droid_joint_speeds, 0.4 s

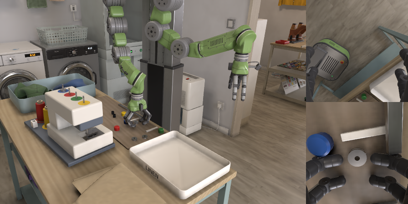R joints -61 18 0 70 147 106 47, 292 190 777, 0 0 -100, -94 33 0, 36, tips 18 -26 130, 18 26 131, -18 26 130, -18 -25 130. L joints 95 -22 76 59 119 149 -123, 47 587 997, 0 0 -100, 84 55 0, 126, tips 18 74 147, 18 -74 147, -18 -74 147, -18 74 147. Torso joints 802. Base. Camera 1152 1040 1422, -70 -60 -39, -66 75 1

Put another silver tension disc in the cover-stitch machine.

[0.00, 0.00, 0.00, -0.01, 0.01, -0.01, 0.01, 0.78, 0.003, 0.017, -0.001, 0.000, -0.014, -0.001, 0.000, -0.013, 0.000, 0.000, 0.013, 0.000, 0.00, 0.00, 0.00, 0.00, 0.00, 0.00, 0.00, 0.00, 0.000, 0.000, 0.000, 0.000, 0.000, 0.000, 0.000, 0.000, 0.000, 0.000, 0.000, 0.000, 0.000, 0.000, 0.000, 0.000]
